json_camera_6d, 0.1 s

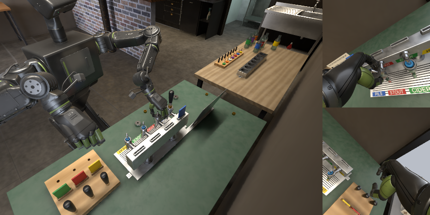R -226 111 531, -2 72 69, 86 37 -36, 15, tips 17 26 106, 17 68 108, 6 43 74, -10 41 66, -22 39 59. L -18 49 860, -3 72 69, -87 -36 33, 32, tips 17 -22 125, 24 -69 125, 6 -69 125, -10 -42 56, -22 -42 51. Base. Camera 1590, 3 -73 -69
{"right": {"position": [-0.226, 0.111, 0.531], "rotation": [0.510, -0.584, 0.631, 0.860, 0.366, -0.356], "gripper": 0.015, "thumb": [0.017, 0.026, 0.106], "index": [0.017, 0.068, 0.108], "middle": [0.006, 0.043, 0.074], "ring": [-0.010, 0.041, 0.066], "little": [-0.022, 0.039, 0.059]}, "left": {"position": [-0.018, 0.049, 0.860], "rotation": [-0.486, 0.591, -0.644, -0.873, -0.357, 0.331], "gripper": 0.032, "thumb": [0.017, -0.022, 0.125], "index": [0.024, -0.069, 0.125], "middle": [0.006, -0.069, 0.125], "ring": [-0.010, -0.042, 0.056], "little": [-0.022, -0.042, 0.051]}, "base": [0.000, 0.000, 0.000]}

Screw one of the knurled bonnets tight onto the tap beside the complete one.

{"right": {"position": [-0.226, 0.111, 0.532], "rotation": [0.511, -0.583, 0.632, 0.859, 0.367, -0.356], "gripper": 0.015, "thumb": [0.017, 0.025, 0.107], "index": [0.017, 0.068, 0.108], "middle": [0.006, 0.044, 0.073], "ring": [-0.010, 0.041, 0.066], "little": [-0.022, 0.039, 0.059]}, "left": {"position": [-0.015, 0.048, 0.858], "rotation": [-0.738, 0.447, -0.505, -0.674, -0.520, 0.525], "gripper": 0.017, "thumb": [0.018, -0.056, 0.112], "index": [0.022, -0.054, 0.120], "middle": [0.006, -0.055, 0.119], "ring": [-0.010, -0.043, 0.056], "little": [-0.022, -0.042, 0.051]}, "base": [0.000, 0.000, 0.000]}
